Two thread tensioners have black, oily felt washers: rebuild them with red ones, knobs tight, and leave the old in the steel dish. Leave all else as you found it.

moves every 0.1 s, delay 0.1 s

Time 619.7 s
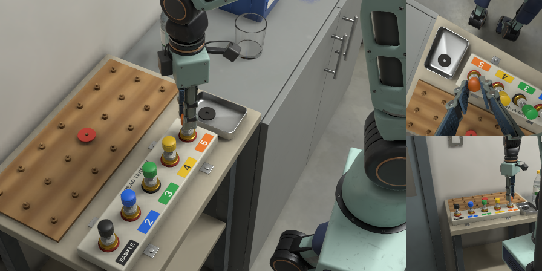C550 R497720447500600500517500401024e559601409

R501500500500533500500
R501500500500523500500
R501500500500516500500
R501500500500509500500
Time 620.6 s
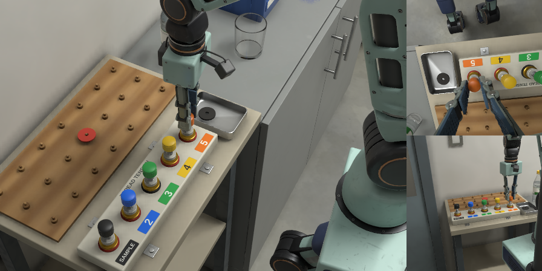C550 R497720447500600500468500405024e559601408

hold
hold
hold
hold
R500490500
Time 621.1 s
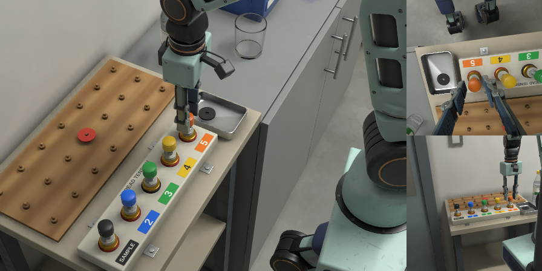C550 R497720447500600500466500406038e559601408

R499481499500496500500
R496481493500478500500
R492487485500459500500
R489492479500450500500
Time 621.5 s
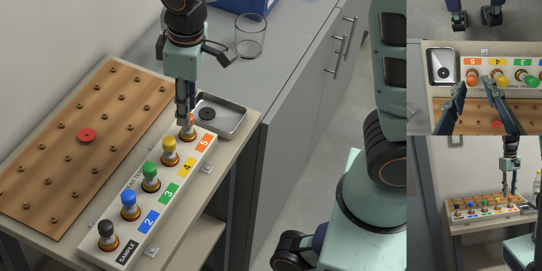C550 R496714445500600500488500401038e562600407

R487496476500447500500
R486499475500448500500
R485500474500448500500
R486500474500447500500
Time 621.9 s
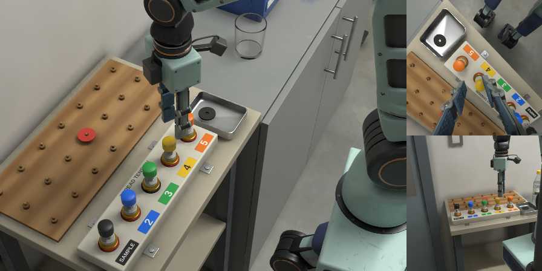C550 R491712435500600500561500421038e563600406

R486501474500448499500
R486500474500448500500
R486500474500448500500
R488500477500448500500
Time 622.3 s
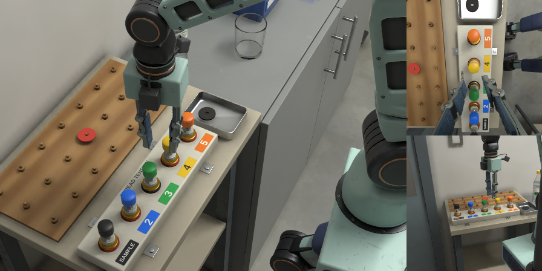C550 R485712423500600500599500488038e560600405

R489502481500449500500
R492502486500448500500
R495503491500451500500
R498504497500470500500
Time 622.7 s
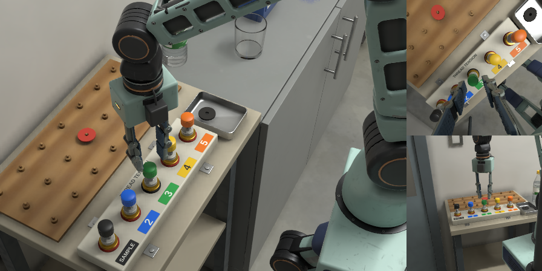C550 R481713416500600501580500561038e558601405

R500504499499489500500
hold
R500501500
hold
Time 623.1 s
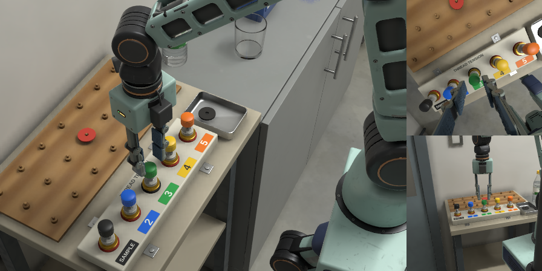C550 R481714415500600500567500574038e557601405

hold
R500505501
R500511501
R500514501
R501513501e494502497
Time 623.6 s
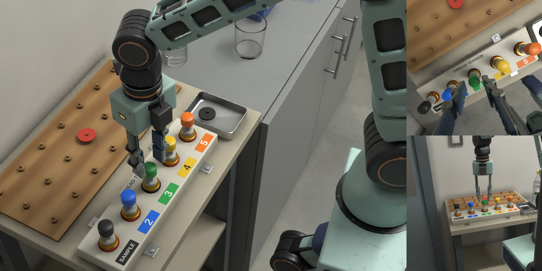C550 R481717415500600500567500574038e556602405

R501508501
hold
hold
R500500499501500500478
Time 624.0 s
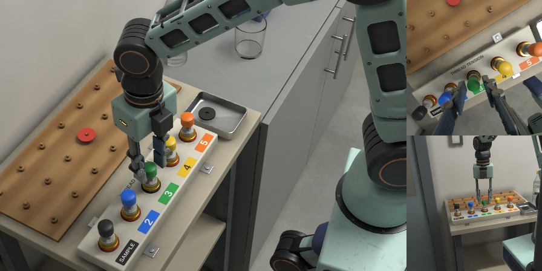C550 R481720416500600500568500574038e554602405

hold
hold
R500499501
hold
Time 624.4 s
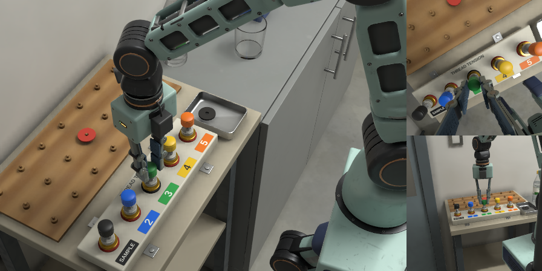C550 R481720415500600500568500574025e554602404

hold
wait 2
R500499501500497500500
R500499501500494500500
R500499501499492500500
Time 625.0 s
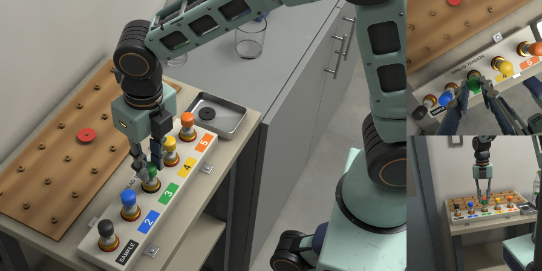C550 R481720415500600500567500575025e554602404

R500499501499493500500
R500499501500495500500
hold
hold
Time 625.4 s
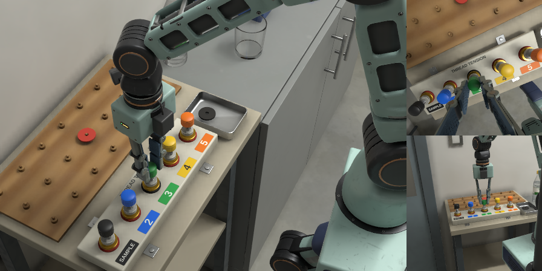C550 R481720415500600500560500580025e554602405

R500499501500478500500
R500499501500457500500
R500499501500450500500
R500499501500449500500
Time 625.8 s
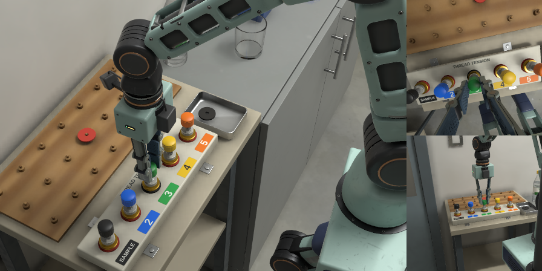C550 R481720415500600500533500594025e554602406

R500499501500449500500
R500499500500448500500
R500499500501449500500
R500499500501450500500
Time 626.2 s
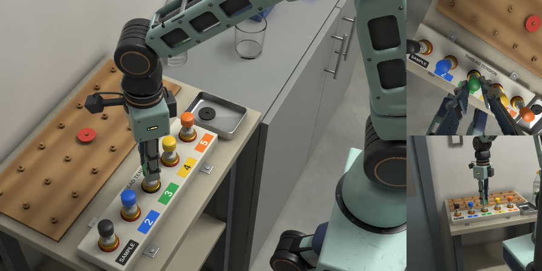C550 R481720416500600500458500591025e554602408

R500499500500450500500
R500499500500449500500
R500499499501448500500
R500499499501449500500
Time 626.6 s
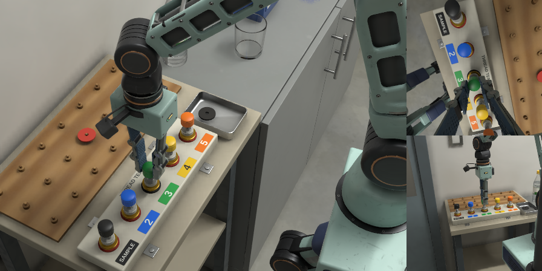C550 R481720416500600500407500537025e555602410

R501499499500449500500
R501499499500450500500
R501499499500450499500
R501499499500451499500
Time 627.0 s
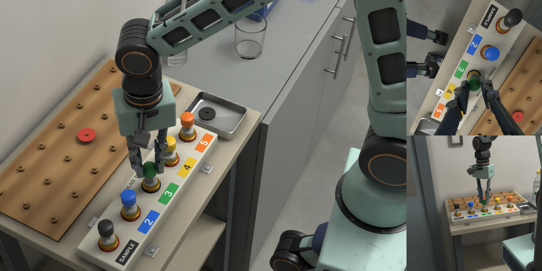C550 R481720416500600500407500463025e555602412

R501499500501458500500
R502499500501469500510
R502499500500483499509
R500500500
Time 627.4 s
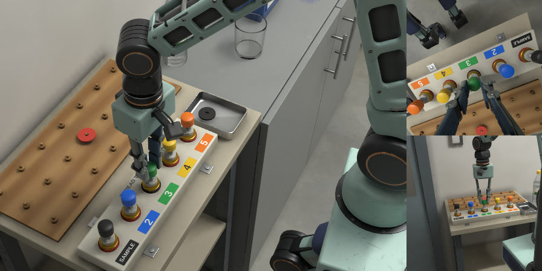C550 R481720416499600500446500416028e555603413

R499501500500499500500
R500501500500504500500
R501500500500524500500
R500500500500544500500
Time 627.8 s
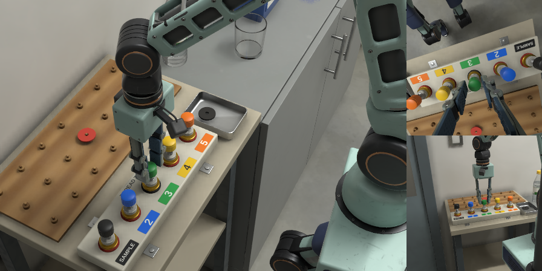C550 R481720416500600500448500414034e555603414

R500500499500554500500
R500500499500556500500
R500499500500556500500
R500499500500556501500
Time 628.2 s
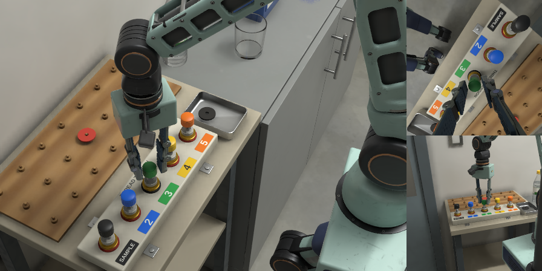C550 R481720416500600500404500471034e555603411

R500500500500557501500
R500500500499556500500
R500500500499556500500
R500500500500555500500
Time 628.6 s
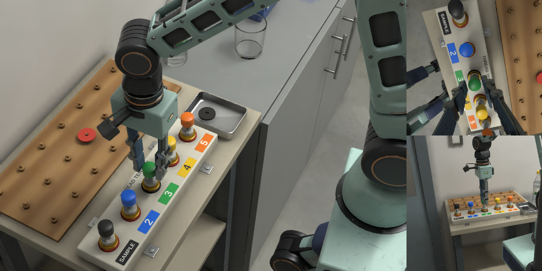C550 R481720416500600500415500552034e555602409

R500500500500556500500
R500500500500556500500
R500500500499555500500
R500500500499556501500
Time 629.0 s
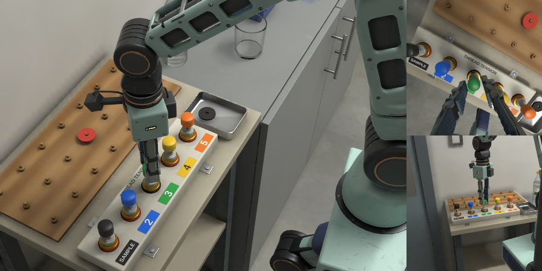C550 R481720416500600500481500598034e554602407

R500500500500556500500
R500500500500556500500
R499500500500556500500
R500500500500555500500
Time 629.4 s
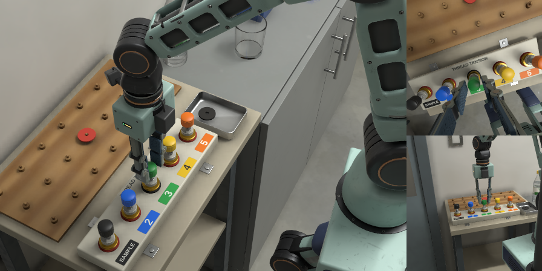C550 R481720416500600500561500579034e554602405

R500500500500556500500
R500500500499556501500
R500500500499555501500
R501500500500556500500
